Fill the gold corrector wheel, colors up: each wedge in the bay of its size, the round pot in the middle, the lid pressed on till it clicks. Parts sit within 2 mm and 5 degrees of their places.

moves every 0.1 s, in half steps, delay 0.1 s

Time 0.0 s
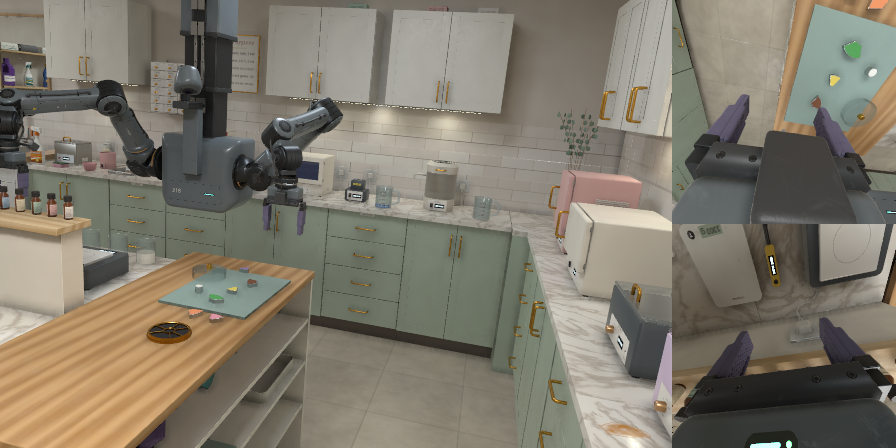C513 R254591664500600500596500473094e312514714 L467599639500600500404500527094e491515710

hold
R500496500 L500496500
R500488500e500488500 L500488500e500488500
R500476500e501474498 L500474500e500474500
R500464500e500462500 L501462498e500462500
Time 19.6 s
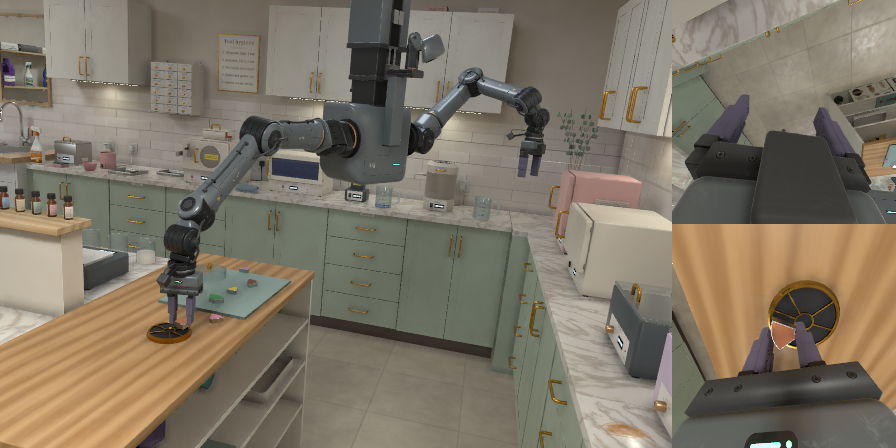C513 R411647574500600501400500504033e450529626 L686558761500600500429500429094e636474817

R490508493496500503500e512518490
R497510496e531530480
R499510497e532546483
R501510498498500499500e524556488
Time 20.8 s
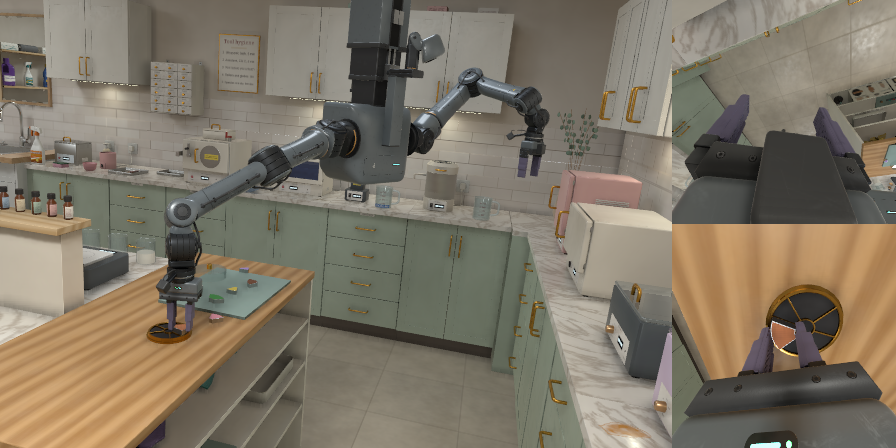C513 R410650574500600500400500504033e457549624 L686559761500600500429500429094e636474817

R503506506
R503502506
R503498504
R500492500
hold
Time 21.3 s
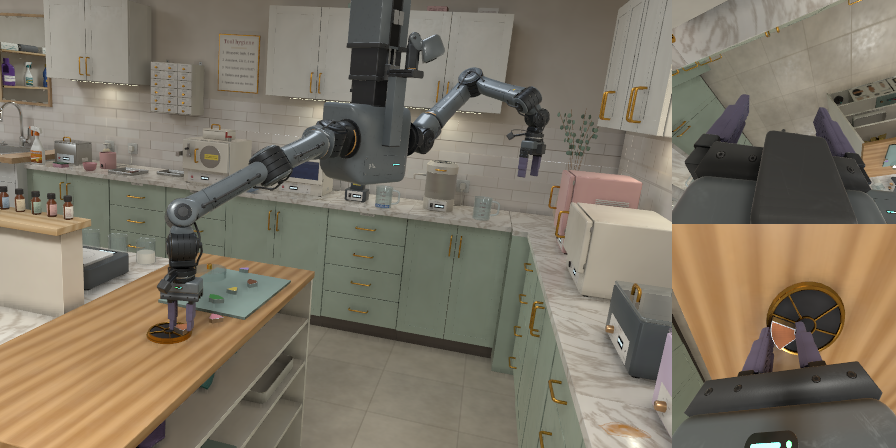C513 R411650574500600500400500504033e457548623 L686558761500600500429500429094e636474817

hold
hold
hold
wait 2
R498502499500502500500
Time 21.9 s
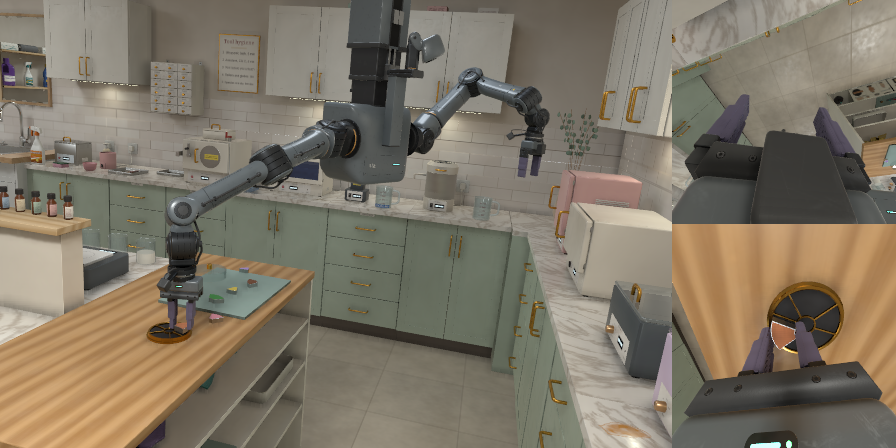C513 R411649574500600500400500504033e457548623 L686558761500600500429500429094e636474817

hold
R498502499500502500500
R500504500
R500504500
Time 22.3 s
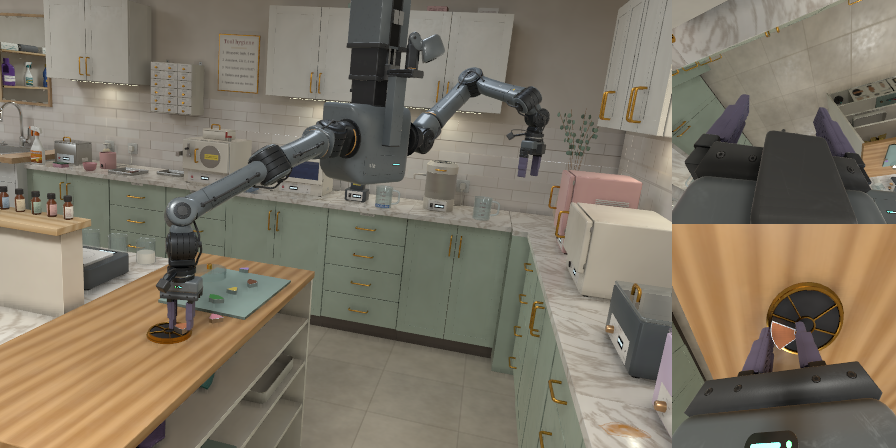C513 R410650574500600500400500505033e456548624 L686558761500600500429500429094e636474817

R500504500
R498504499
R498504499
R498504499
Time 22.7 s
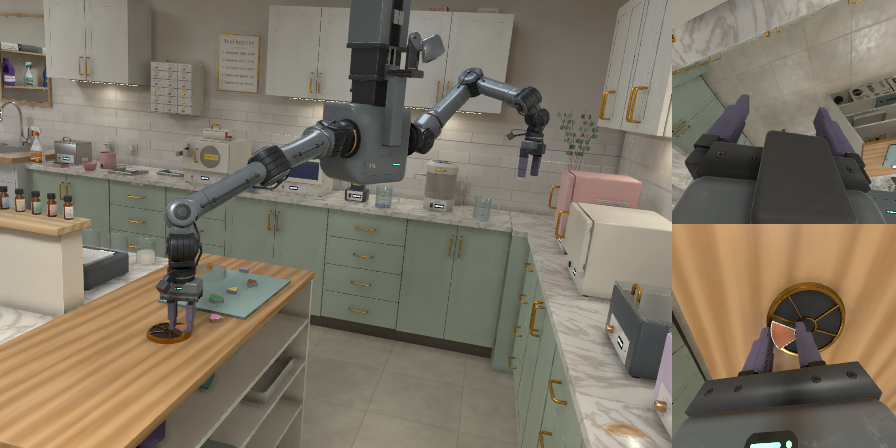C513 R410651574501600500400501505033e456549624 L686558761500600500429500429094e636474817

hold
hold
hold
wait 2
R498500499499500502510
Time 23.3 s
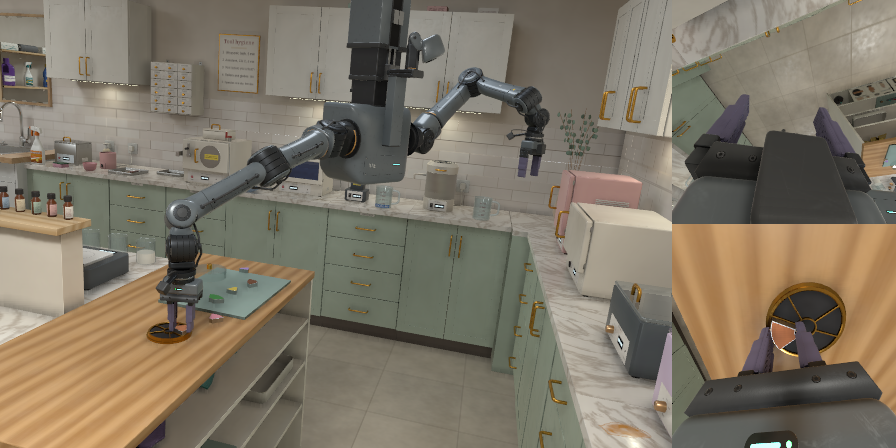C513 R410651574500600500400500505033e456549624 L686558761500600500429500429094e636474817

R498500499499500502506
hold
hold
hold
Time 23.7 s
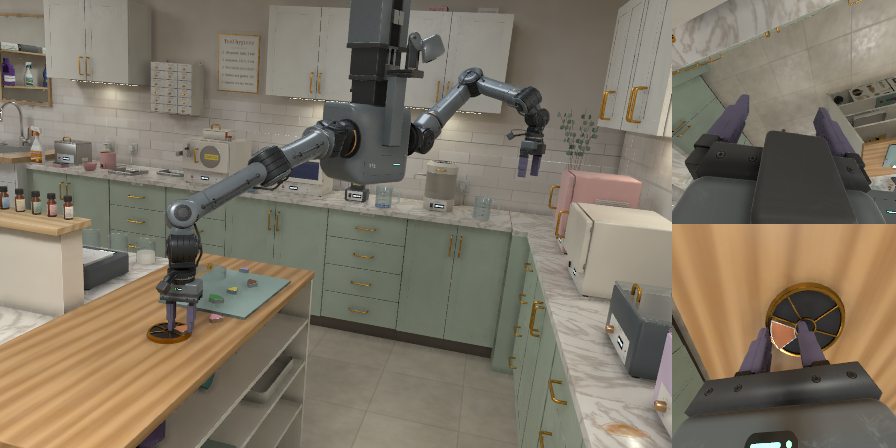C513 R410651574500600500400500505043e456549624 L686558761500600500429500429094e636474817

R502502501
hold
hold
R500496500
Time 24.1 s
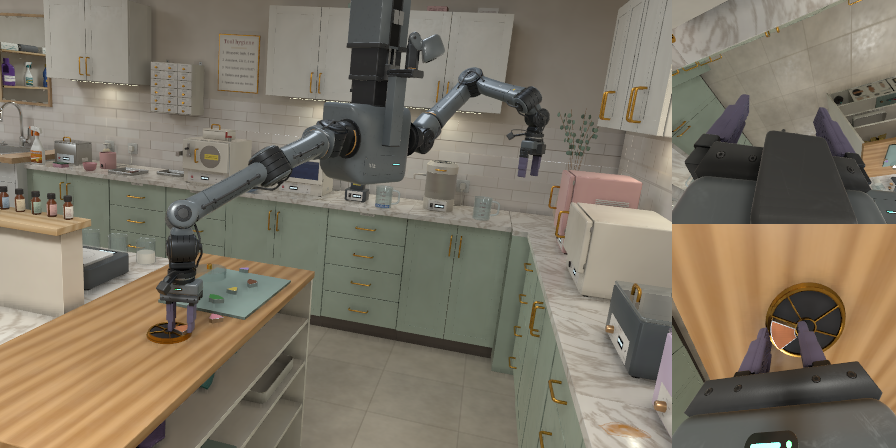C513 R410651574500600500400500505039e457549624 L686558761500600500429500429094e636474817

R500488500
R501474498
R501458498
R500450500
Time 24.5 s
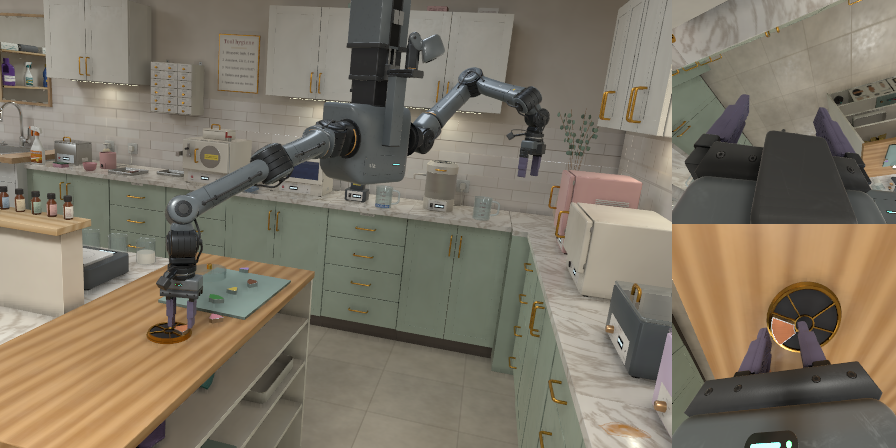C513 R410644574500600500400500505039e459545622 L686558761500600500429500429094e636474817

R499448502
R500456500
R500468500
R500484500
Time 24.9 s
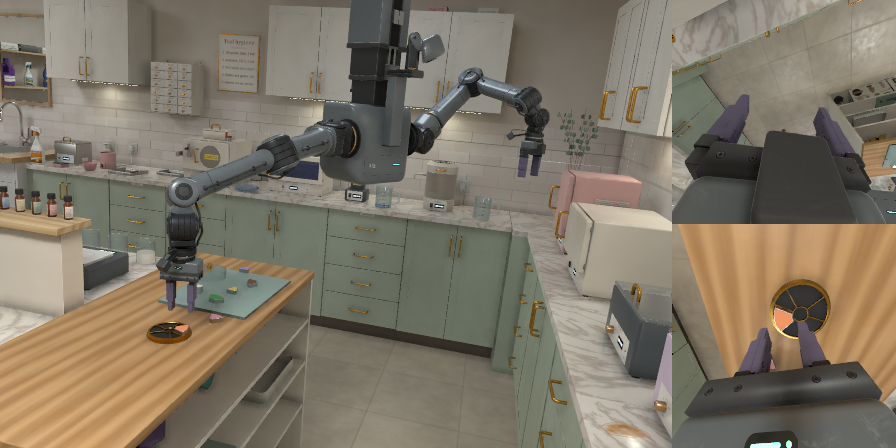C513 R410636574500600500400500505039e463539620 L686558761500600500429500429094e636474817

R500494500
hold
hold
hold
B502496500
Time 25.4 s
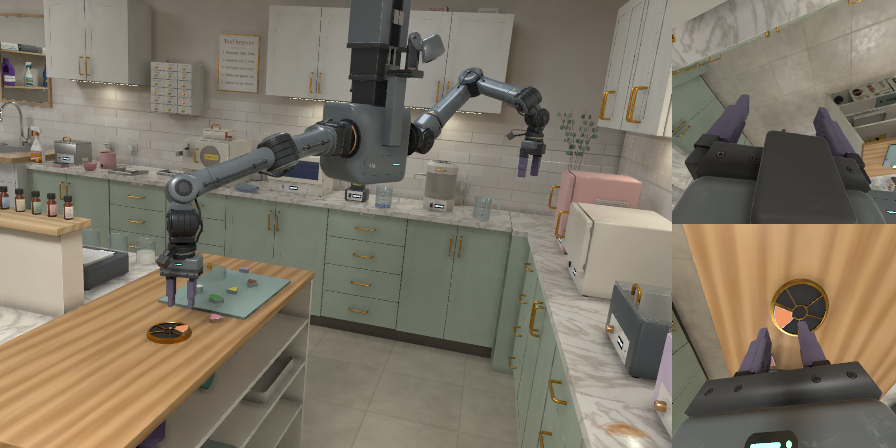C513 R410635574500600500400500505039e462539620 L686558761500600500429500429094e636474817

B509486500
B517473499
B522464499
B522464500
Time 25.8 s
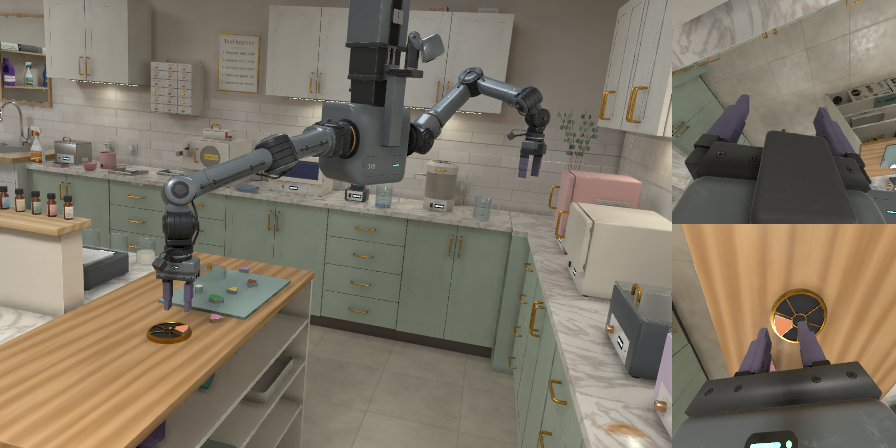C513 R408635565500600500400500505039e460539608 L684558752500600500429500429094e633474805

B518471500
B510484500
hold
hold
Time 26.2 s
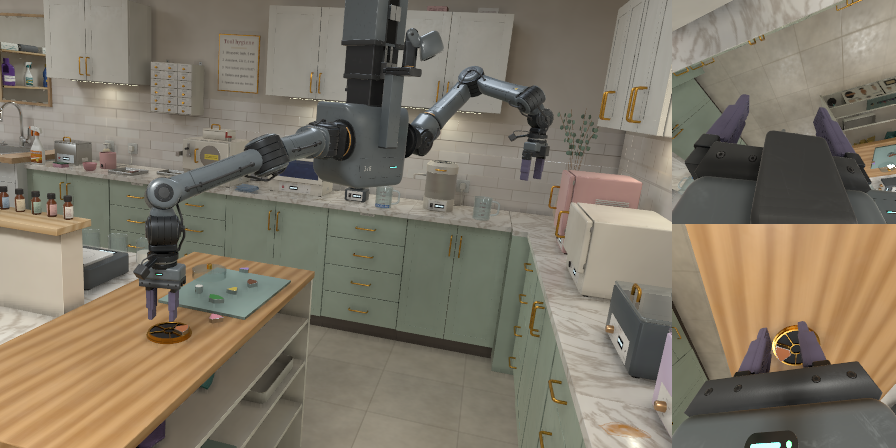C513 R405635552500600500400500505039e457539598 L681558739500600500429500429094e631474795

hold
hold
hold
hold
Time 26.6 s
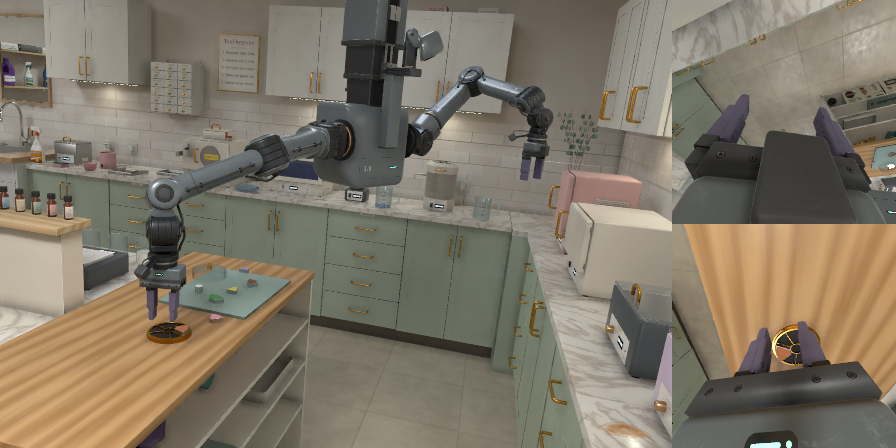C513 R405635553500600500400500505039e457539599 L681558740500600500429500429094e631474796

R500492500500500500503
R501486503
R502490517
R506498535
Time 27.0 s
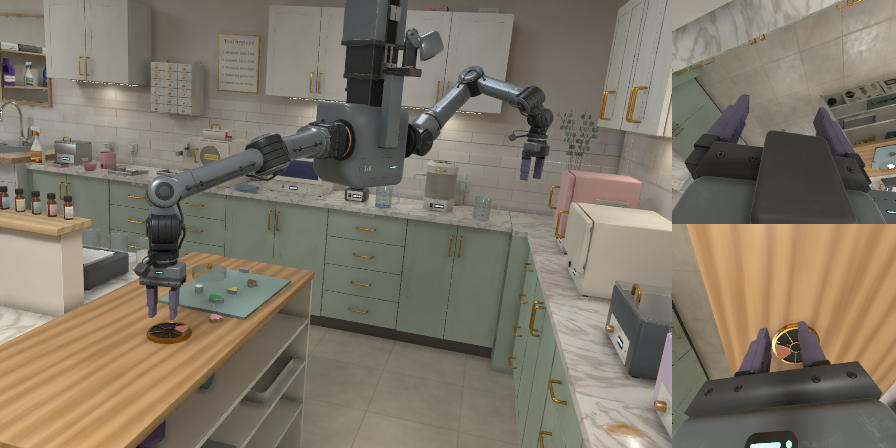C513 R405633555500600500400500505042e460537598 L681558740500600500429500429094e631474796

R512500563500498500500
R515500590e567484481
R520500611500498500500e562484481
R522500621500496500500e554488488
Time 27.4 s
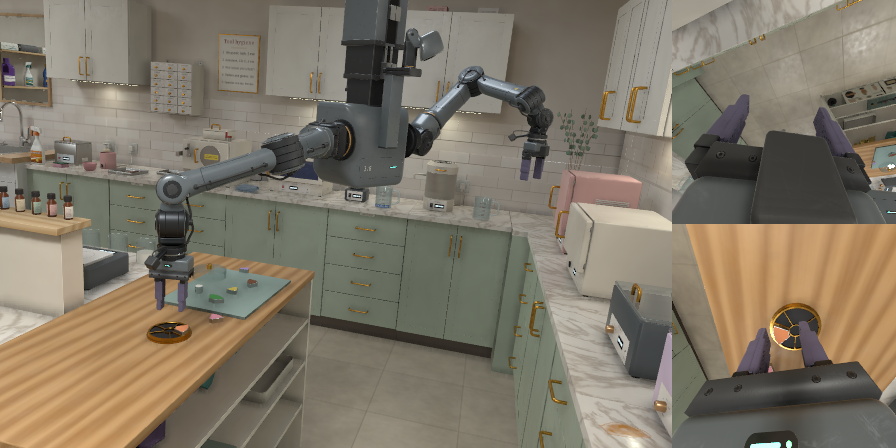C513 R408633570500600499400500504042e473535594 L681558740500600500429500429094e631475795

R520500624e538486493
R522500625503496499500e522488496
R522502625
R522502625503498499500
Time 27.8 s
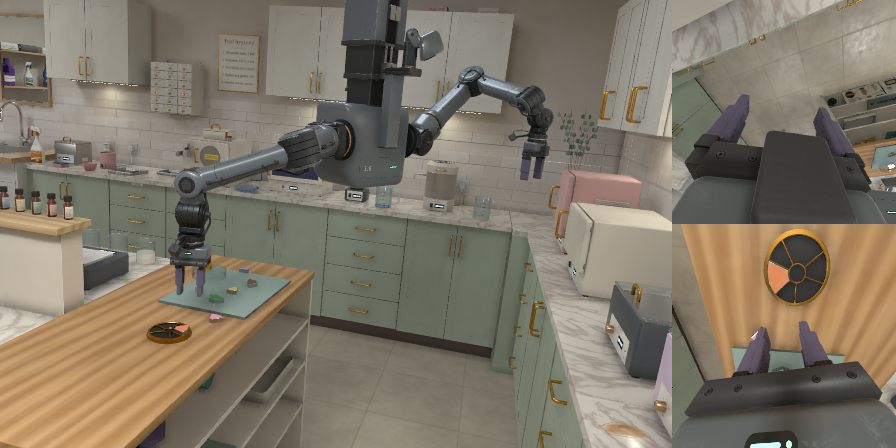C513 R413633597500600499400500501042e480533593 L681558740500600500429500429094e631474796

R521502622
R521500622500496500500e471490503
R522500623e456486506
R522500623501496498500e448498508
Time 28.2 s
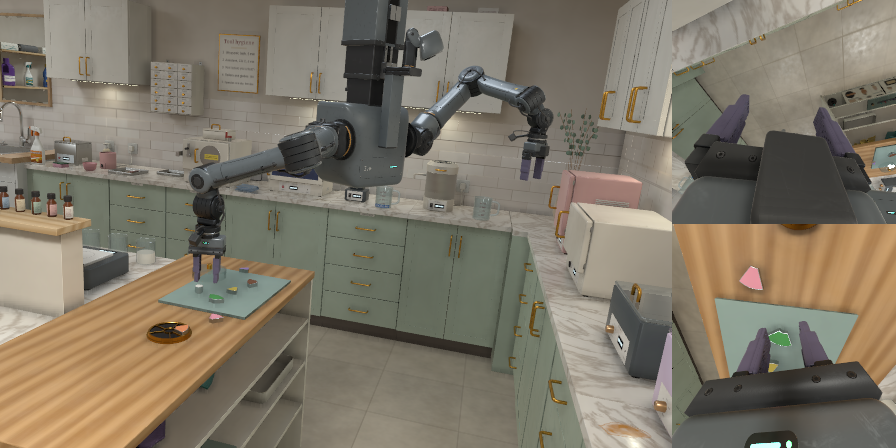C513 R418633625499600499400499499042e475532593 L681558740500600500429500429094e631474796

R522500623e438512514
R521500622503498499500
R521500622503496499500
R521500622500496500500
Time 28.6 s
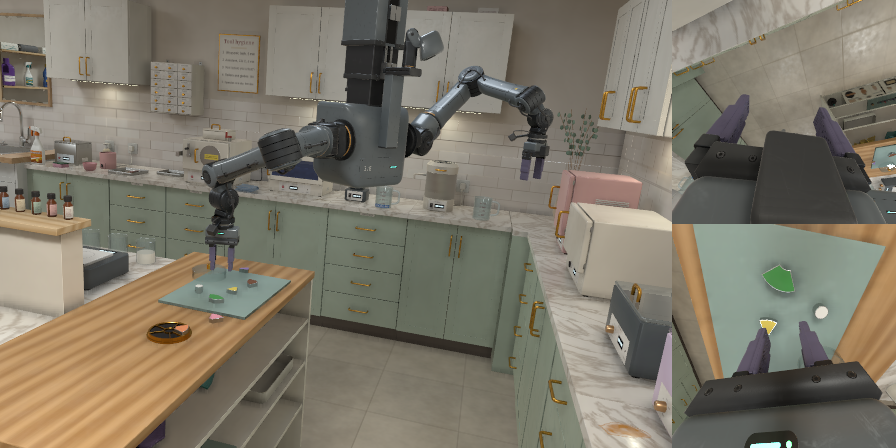C513 R423633652500600500400500496042e458535598 L681558740500600500429500429094e631474796

R520502624
R521506622501496498500
R521516618
R520528611
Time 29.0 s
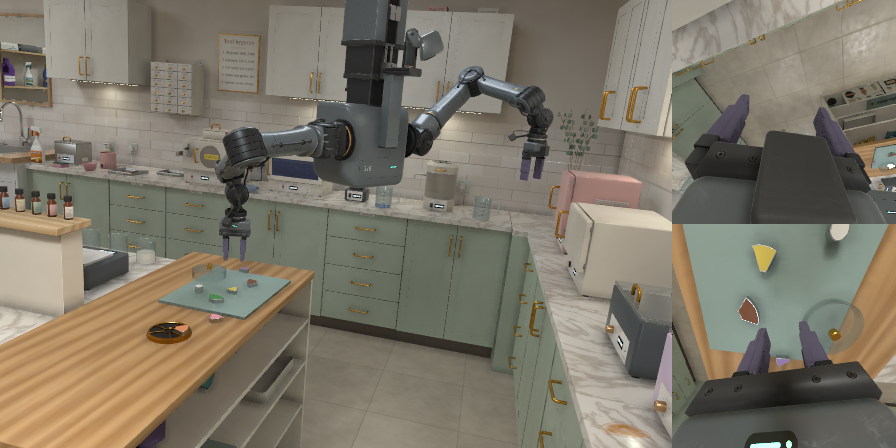C513 R427634679500600500400500494042e431536616 L681558740500600500429500429094e631474796

R515538590500498500500
R512542566
R508532536
R501518514
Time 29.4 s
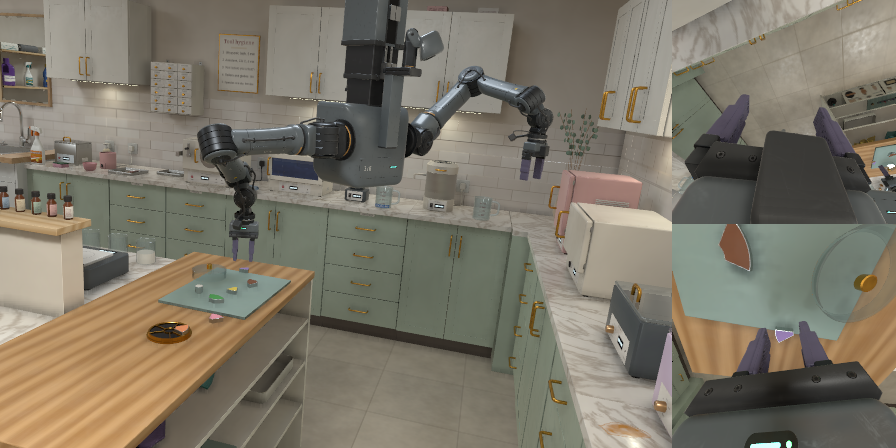C513 R431643697500600499400500493042e416538635 L681558740500600500429500429094e631474796

R499508502
hold
hold
R500500500500498500500
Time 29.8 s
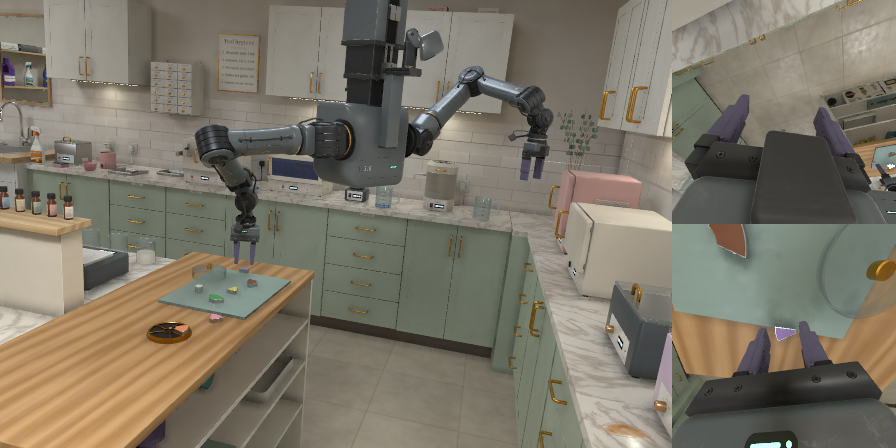C513 R431644698500600500400500493042e416538636 L681558740500600500429500429094e631474796

hold
hold
hold
R500504500
R499508502
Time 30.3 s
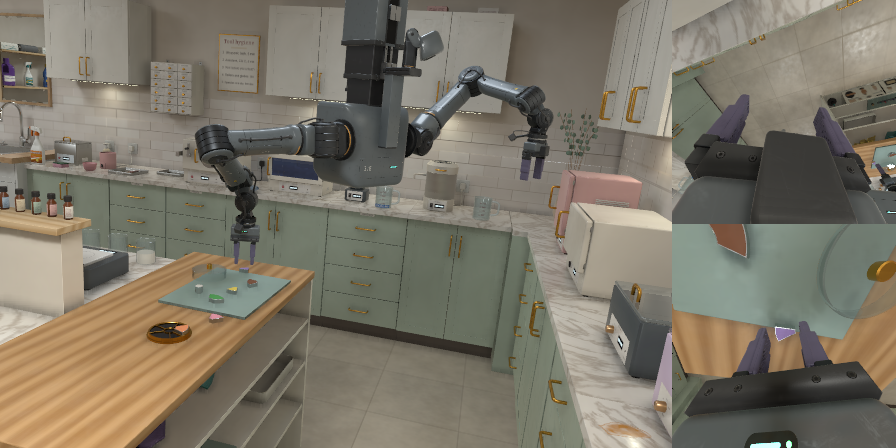C513 R431645698500600500400500492042e416538636 L681558740500600500429500429094e631474796

R499514502
R500518500
R500520500500498500500
R500520500
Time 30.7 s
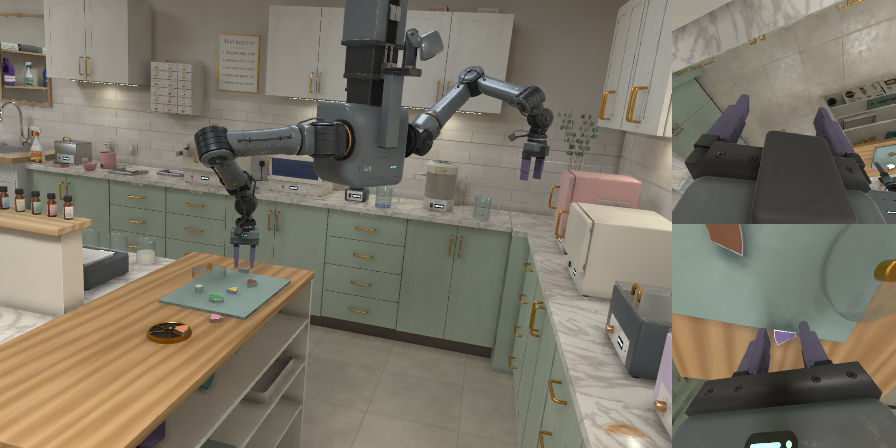C513 R431648698500600500400500491042e415539637 L681558740500600500429500429094e631474796

R500516500
R500510500
hold
hold
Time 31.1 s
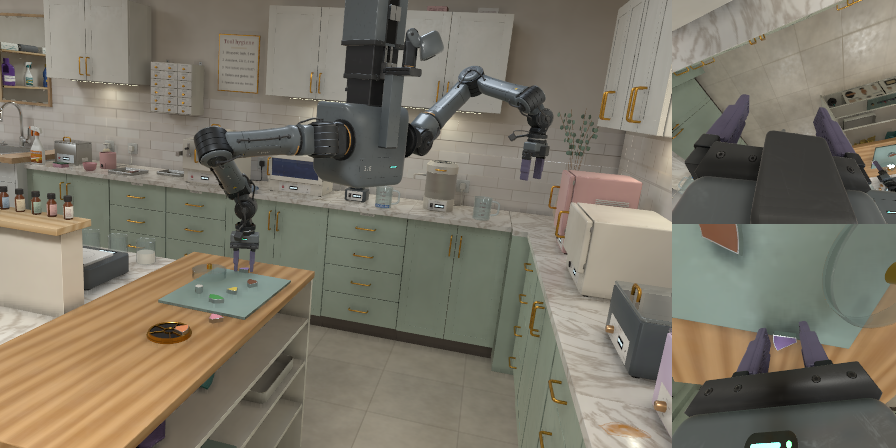C513 R431651698500600500400500491042e415540638 L681558740500600500429500429094e631474796

R500500500502500501460
R500500500502500501460
R500500500500500500460
R500500500500500500462
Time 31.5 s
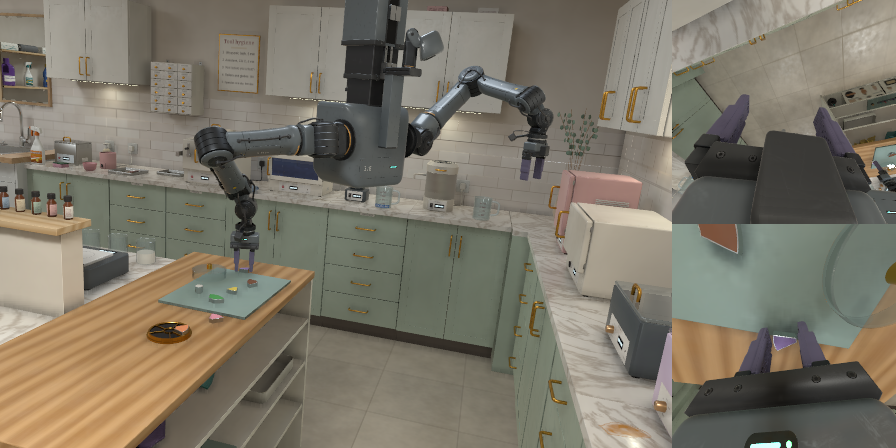C513 R431651698500600500400500491032e415540638 L681558740500600500429500429094e631474796

hold
hold
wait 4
R500488500
R500474500
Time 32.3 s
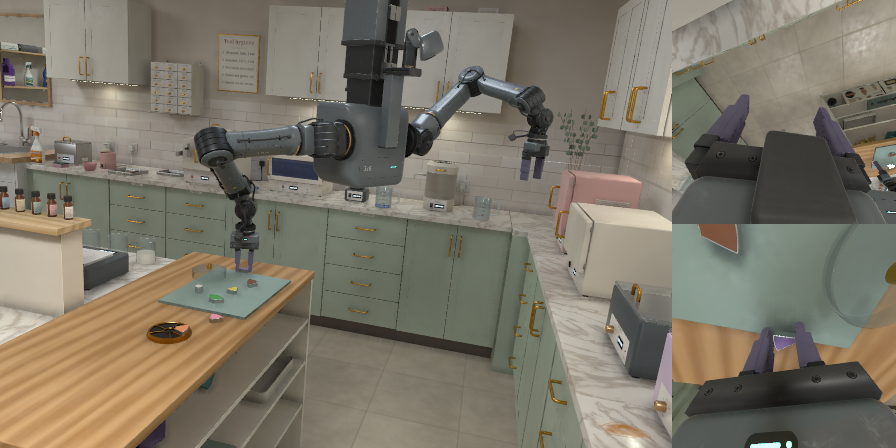C513 R431650698500600500400500491032e415540637 L681558740500600500429500429094e631474796

R498458492500502500500
R497448480498504499500
R493458453498510499500
R487476427500516500500
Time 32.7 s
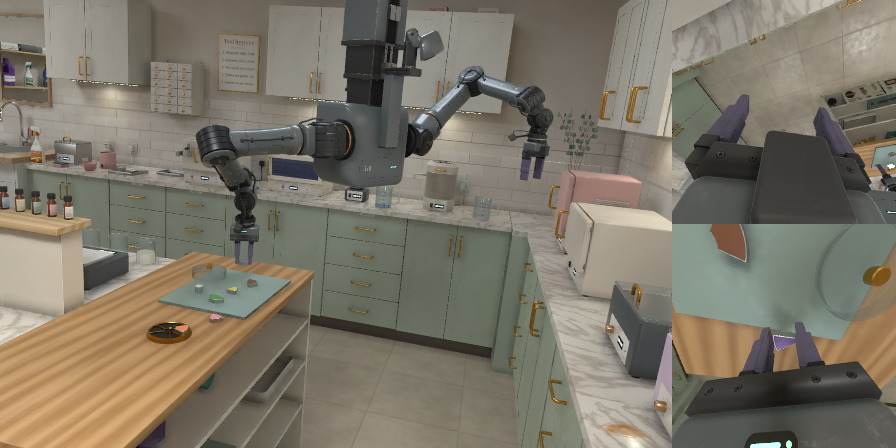C513 R430640693500600500400500495032e421537628 L681558740500600500429500429094e631474795

R481490399500522500500
R478498384500526500500
R477500379500526500500e619496405
R478500377500526500500
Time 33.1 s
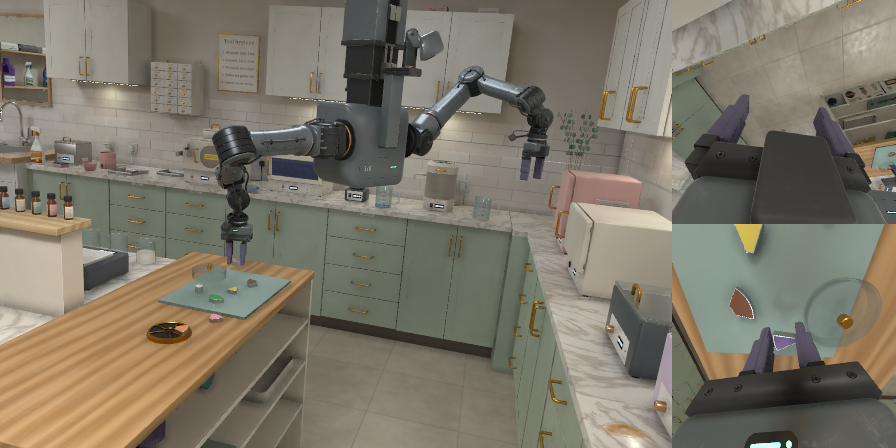C513 R426639672500600500401500511032e443535606 L681558740500600500429500429094e631474795

R478502377500528500500
R476502376500528500500
R476500376499528502500
R476500376499528502500
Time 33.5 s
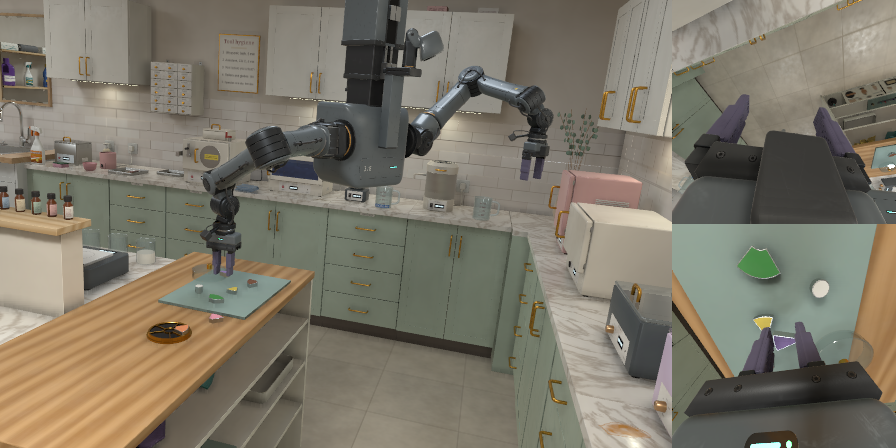C513 R420639645501600501405500531032e464532596 L681558740500600500429500429094e631474795

R476500376500528500500
R476500376500528500500
R478500377499528502500
R478500377499528502500
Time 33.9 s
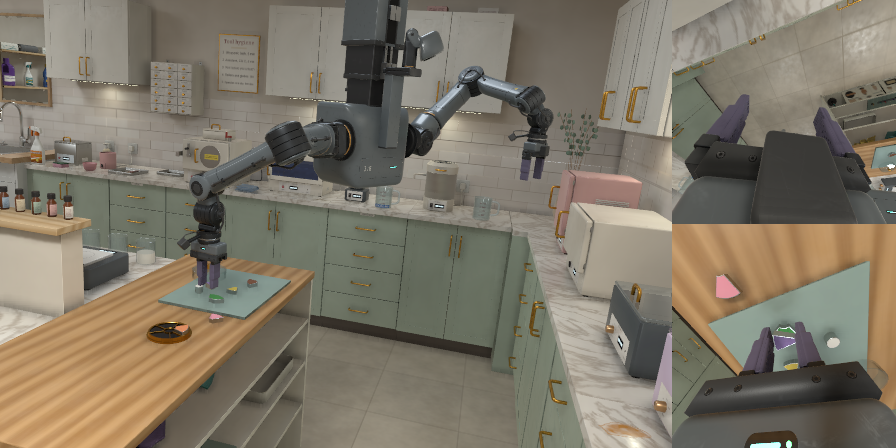C513 R414639613500600501415500553032e472528594 L681558740500600500429500429094e631474795

R476500376499526502500
R475500378500526500500
R477500381498526499500
R480500389497526501500
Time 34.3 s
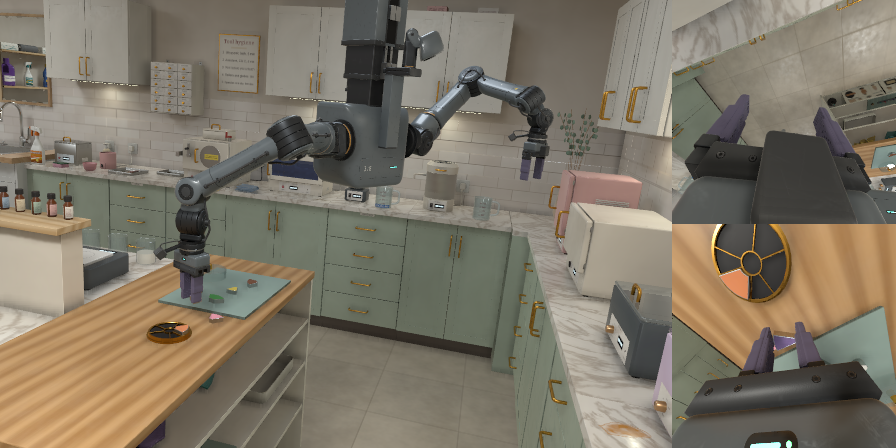C513 R409639586501600501427500569032e469526595 L681558740500600500429500429094e631474796

R483502405499522502500
R485508422500518500500
R489516449499512502500
R494520469497506501500
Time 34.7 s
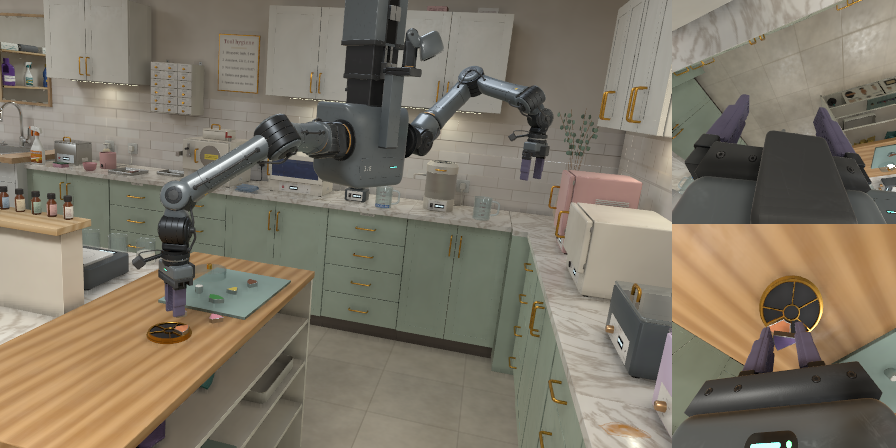C513 R406641569500600501438499578032e461528597 L681558740500600500429500429094e631474796

R498524483498504499500
R497524494
R499520497
R501514498
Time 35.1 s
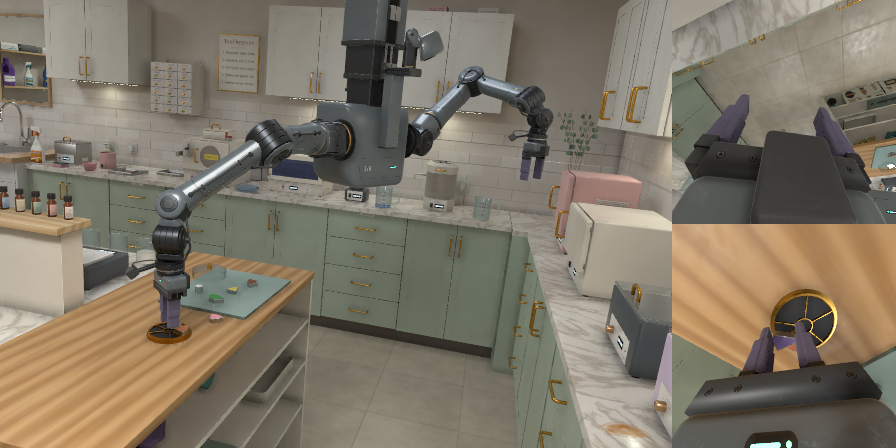C513 R405645566500600500439500579032e458531599 L681558740500600500429500429094e631474796

R500508500
hold
hold
hold
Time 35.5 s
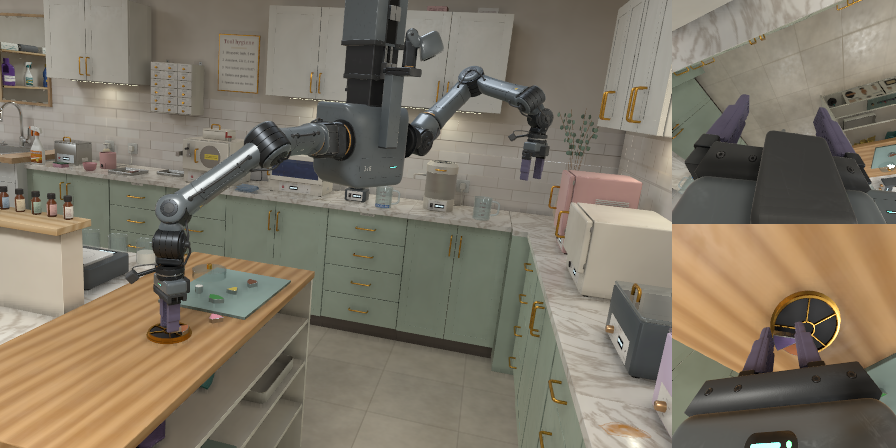C513 R405647566500600500439500579032e457532599 L681558740500600500429500429094e631474796

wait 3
R500502500
R500504500
R501506503
R499508502
R500510500
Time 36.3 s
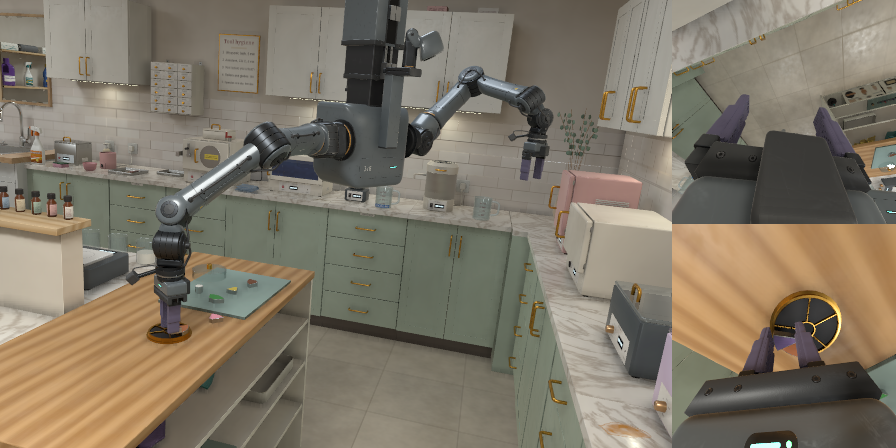C513 R405648566500600500439500579032e457532599 L681558740500600500429500429094e631474796

R500510500
R500508500
R500508500
R500508500
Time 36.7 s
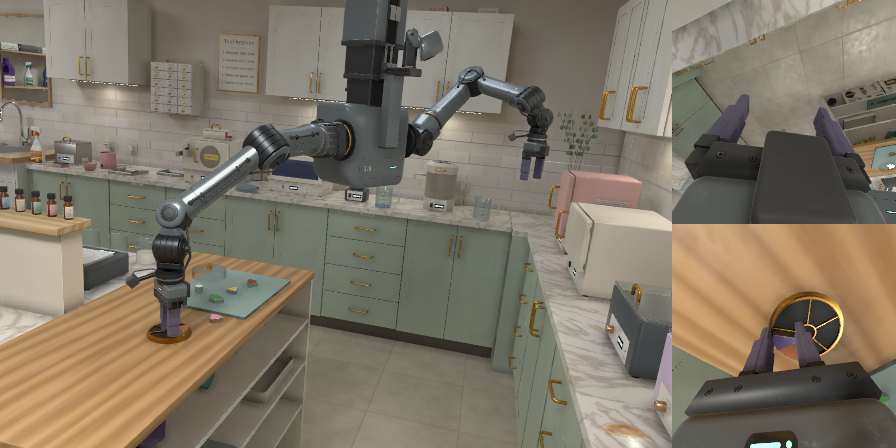C513 R405650566500600500439500579032e456534599 L681558740500600500429500429094e631474796

R500506500
R500504500
hold
hold
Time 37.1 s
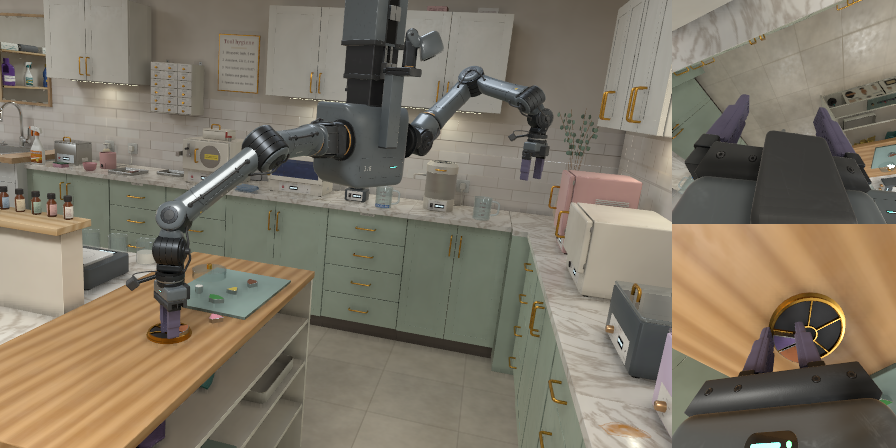C513 R405651567500600500439500579032e456534599 L681558740500600500429500429094e631474796

hold
hold
R500502500500500500510
R500502500500500500506
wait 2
R500500500
hold
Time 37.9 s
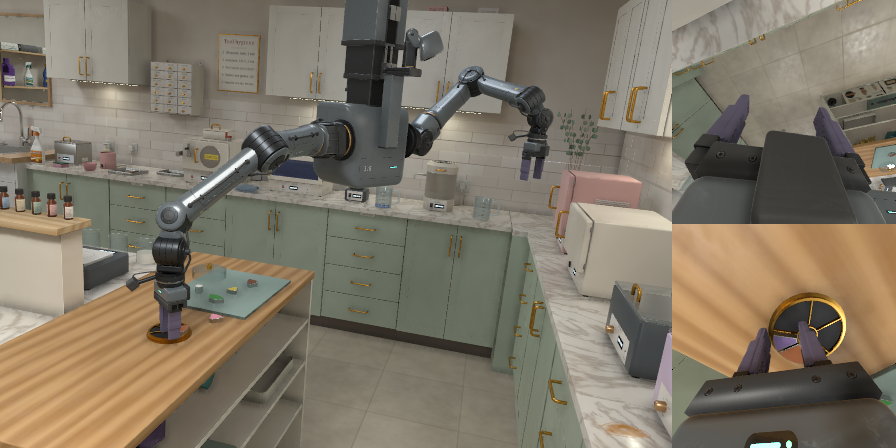C513 R405651567500600500439500579038e456535599 L681558740500600500429500429094e631474796

R500494500
R501482503
R504470514500508500500
R510458532500520500500
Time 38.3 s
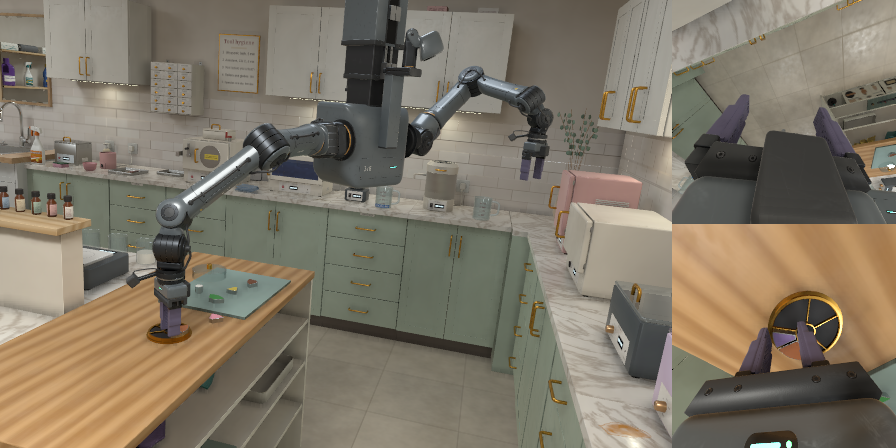C513 R406646569500600500443500582038e458532598 L681558740500600500429500429094e631474796

R515462560500536500506
R522478587500550500500
R525494606502560501500
R528500613503564499500
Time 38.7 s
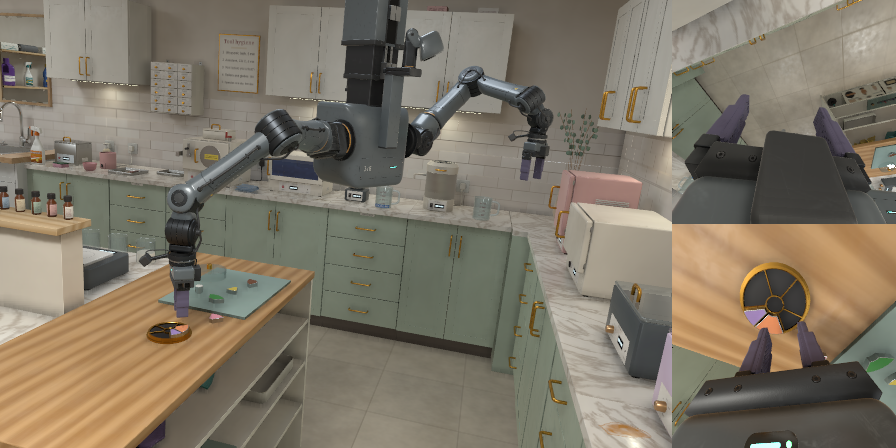C513 R410642586499600500473500596038e465522596 L681558740500600500429500429094e631474795

R531500616501566498500
R531500616500566500500
R529500615500566500500
R527500610501564498500
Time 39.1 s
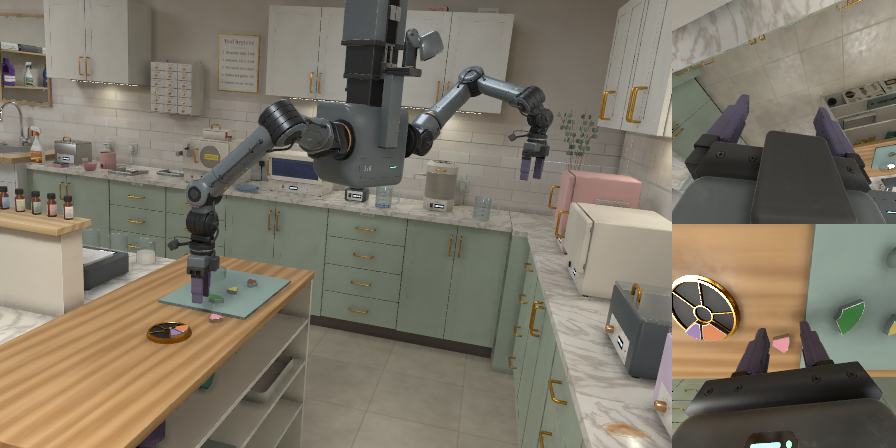C513 R417642611500600499524501597044e465517597 L681558740500600500429500429094e631474796

R523500596503554499500
R519502574502542501500
R513508548500528500500
R506512523501512498500
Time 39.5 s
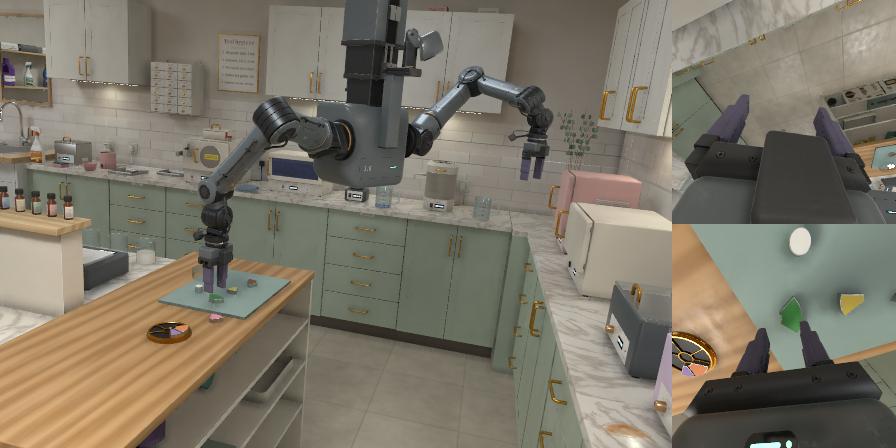C513 R421643628500600500555500584044e461517599 L681558740500600500429500429094e631474796

R502510505501504498500
hold
hold
R500500500
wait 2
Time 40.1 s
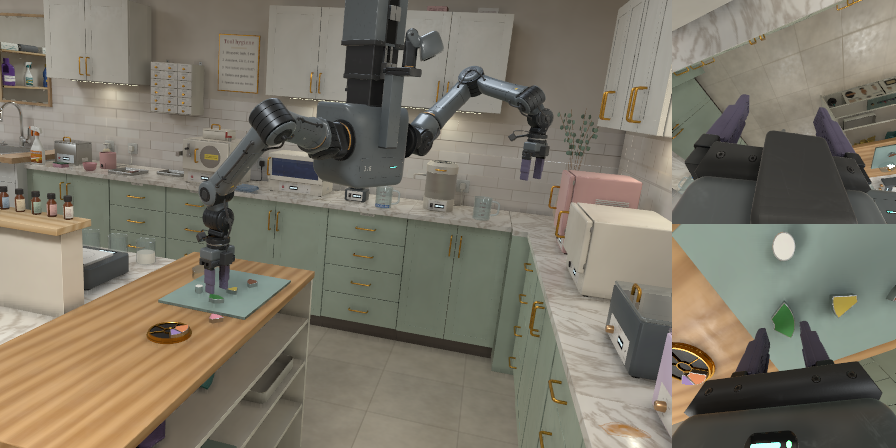C513 R422644629500600500556500583044e460517599 L681558740500600500429500429094e631474796

R500504500
R500508500
R500514500499498502500
R500518500e496514500
R499520502
